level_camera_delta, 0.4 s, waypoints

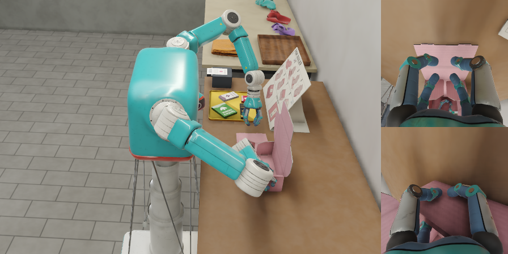R 344 1139 1275, 57 82 2, -60 40 69, 12, tips 0 -14 119, 15 0 119, 0 11 117, -10 0 119. L 314 1107 1668, 0 95 -31, 70 22 67, 32, tips 0 23 122, 23 0 122, 0 -23 122, -23 0 122. Base. Camera 1174, 1 56 83, 100 -2 0

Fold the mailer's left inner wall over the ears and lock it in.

R501504499499501499488t500520486i470500476m500474478r531500472 L503559506518500499504t500502501i503500502m500497502r497500501 B500500500
